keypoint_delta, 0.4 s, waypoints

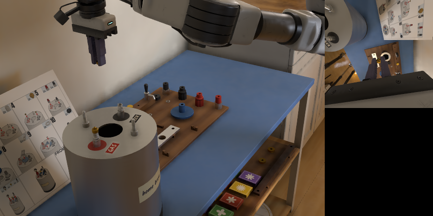R -186 438 1004, 0 100 -1, -80 0 60, 12. Base. Camera 776, -2 51 86, 100 5 0

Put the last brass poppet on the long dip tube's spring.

R546494389491499506510499492 B500500500
